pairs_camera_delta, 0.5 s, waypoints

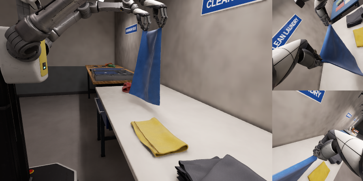R 144 -370 925, 22 92 32, 80 2 -60, 0, tips 17 41 134, 23 50 134, 9 53 136, -11 51 131. L 62 -429 1148, 21 92 32, -80 -2 60, 0, tips 17 -39 136, 24 -51 135, 5 -54 135, -11 -52 131. Base. Camera 1227, 3 -97 -24

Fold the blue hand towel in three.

R: position x=+3 y=+1 z=+1 rotation rx=-0.1 ry=+0.0 rz=+0.0 thumb thumb_x=+3 thumb_y=+28 thumb_z=-13 index index_x=-4 index_y=-14 index_z=-7 middle middle_x=-2 middle_y=-11 middle_z=-6 ring ring_x=+0 ring_y=+0 ring_z=-1 | L: position x=+2 y=+1 z=+2 grip=+1 thumb thumb_x=+5 thumb_y=-35 thumb_z=-16 index index_x=-4 index_y=+14 index_z=-7 middle middle_x=+0 middle_y=+8 middle_z=-4 ring ring_x=+0 ring_y=-1 ring_z=+0 | base forward=+63 left=+0 turn_left=+0.0
